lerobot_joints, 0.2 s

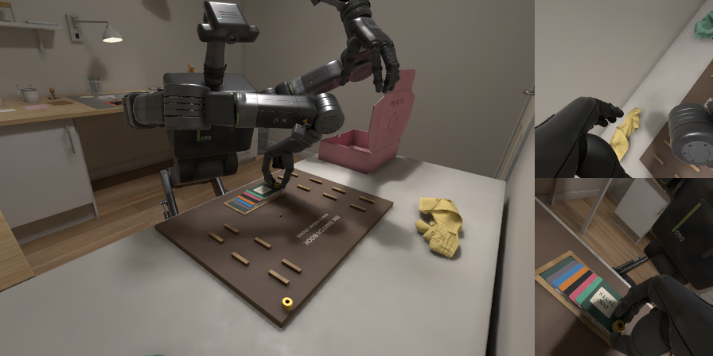R joints 120 -8 -96 64 130 -115 -133, 452 59 808, 0 0 -100, -87 -50 0, 19, tips 15 30 125, 24 63 126, 6 64 125, -10 40 66, -21 39 60. L joints 148 44 -85 94 93 -97 50, 542 209 1067, 0 0 -100, -100 0 0, 96, tips 15 12 123, 21 -106 124, 4 -106 125, -13 -107 122, -28 -104 102. Torso joints 93. Camera 1016 -289 1121, -79 44 -42, 47 88 4
{"right_j1.pos": 120.2, "right_j2.pos": -8.1, "right_j3.pos": -96.1, "right_j4.pos": 63.9, "right_j5.pos": 129.6, "right_j6.pos": -115.4, "right_j7.pos": -133.4, "right_grip.pos": 19, "right_thumb_x.pos": 15.2, "right_thumb_y.pos": 30.1, "right_thumb_z.pos": 124.8, "right_index_x.pos": 23.8, "right_index_y.pos": 63.5, "right_index_z.pos": 125.7, "right_middle_x.pos": 6.1, "right_middle_y.pos": 64.0, "right_middle_z.pos": 125.4, "right_ring_x.pos": -9.8, "right_ring_y.pos": 40.1, "right_ring_z.pos": 65.8, "right_little_x.pos": -21.4, "right_little_y.pos": 39.2, "right_little_z.pos": 59.6, "left_j1.pos": 148.5, "left_j2.pos": 44.3, "left_j3.pos": -84.8, "left_j4.pos": 93.7, "left_j5.pos": 92.6, "left_j6.pos": -97.2, "left_j7.pos": 49.6, "left_grip.pos": 100, "left_thumb_x.pos": 15.1, "left_thumb_y.pos": 12.0, "left_thumb_z.pos": 123.1, "left_index_x.pos": 21.1, "left_index_y.pos": -105.7, "left_index_z.pos": 124.2, "left_middle_x.pos": 4.0, "left_middle_y.pos": -106.2, "left_middle_z.pos": 125.3, "left_ring_x.pos": -12.5, "left_ring_y.pos": -106.9, "left_ring_z.pos": 121.5, "left_little_x.pos": -28.1, "left_little_y.pos": -104.4, "left_little_z.pos": 102.2, "t1.pos": 93.3}

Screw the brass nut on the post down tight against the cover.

{"right_j1.pos": 120.2, "right_j2.pos": -7.9, "right_j3.pos": -96.0, "right_j4.pos": 64.1, "right_j5.pos": 129.5, "right_j6.pos": -115.0, "right_j7.pos": -133.0, "right_grip.pos": 15, "right_thumb_x.pos": 15.2, "right_thumb_y.pos": 34.1, "right_thumb_z.pos": 124.8, "right_index_x.pos": 23.8, "right_index_y.pos": 59.5, "right_index_z.pos": 125.7, "right_middle_x.pos": 6.0, "right_middle_y.pos": 61.0, "right_middle_z.pos": 125.4, "right_ring_x.pos": -9.8, "right_ring_y.pos": 40.2, "right_ring_z.pos": 65.5, "right_little_x.pos": -21.1, "right_little_y.pos": 39.2, "right_little_z.pos": 59.1, "left_j1.pos": 148.5, "left_j2.pos": 44.4, "left_j3.pos": -84.7, "left_j4.pos": 93.7, "left_j5.pos": 92.6, "left_j6.pos": -97.2, "left_j7.pos": 49.6, "left_grip.pos": 100, "left_thumb_x.pos": 15.1, "left_thumb_y.pos": 12.0, "left_thumb_z.pos": 123.1, "left_index_x.pos": 21.1, "left_index_y.pos": -105.7, "left_index_z.pos": 124.2, "left_middle_x.pos": 4.0, "left_middle_y.pos": -106.2, "left_middle_z.pos": 125.3, "left_ring_x.pos": -12.5, "left_ring_y.pos": -106.9, "left_ring_z.pos": 121.5, "left_little_x.pos": -28.1, "left_little_y.pos": -104.4, "left_little_z.pos": 102.2, "t1.pos": 93.3}
